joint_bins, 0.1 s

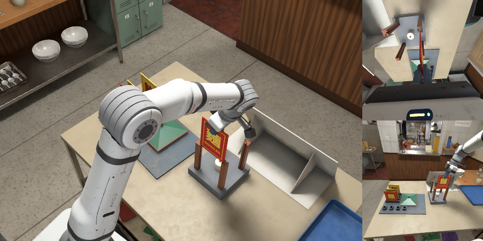R joints 14 20 101 23 63 -106, 565 -45 322, 6 34 -94, -99 15 0, 2. Torso joints 557. Base. Camera -85 -384 1207, 53 38 -76, 59 -81 1

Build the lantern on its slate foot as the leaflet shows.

128 130 131 129 123 126 1 128 128 128 128
